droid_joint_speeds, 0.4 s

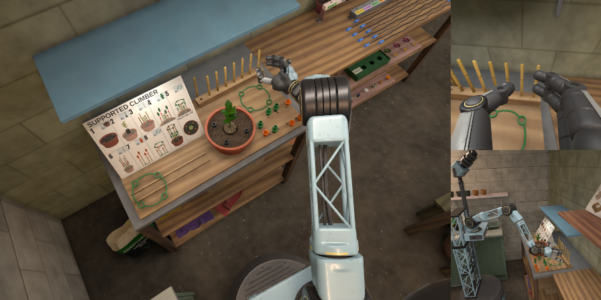R joints 24 65 -11 84 -47 -59 121, 962 -351 1015, 96 15 -25, 15 -99 0, 35, tips 0 -35 176, 30 23 178, 0 23 178, -30 124 157. Torso joints 637. Base. Camera 209 182 2051, 40 -16 -90, -44 -90 -3

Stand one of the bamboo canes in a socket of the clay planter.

[0.07, 0.18, 0.03, -0.41, -0.08, 0.08, 0.19, 0.86, 0.000, 0.010, -0.001, 0.000, -0.005, -0.003, 0.000, -0.006, -0.003, 0.000, -0.005, 0.006, 0.000, 0.000, 0.000, 0.000]
